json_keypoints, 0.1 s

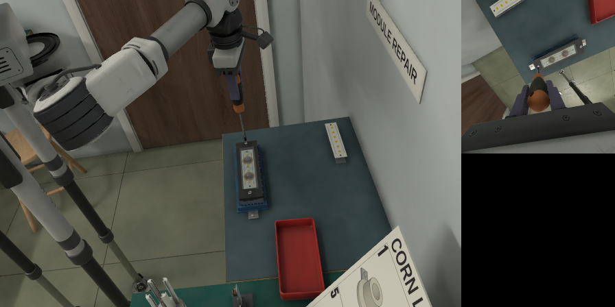R 617 -167 220, 0 0 -100, -59 -81 0, 33. Camera 358 -880 759, 20 69 -70, 89 -43 -16
{"arm": {"points": [616.8, -167.7, 339.7, 632.2, -145.7, 219.8, 600.9, -188.6, 219.7]}}

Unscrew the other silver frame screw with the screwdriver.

{"arm": {"points": [616.4, -167.8, 339.7, 636.3, -158.2, 219.8, 596.6, -176.1, 219.7]}}
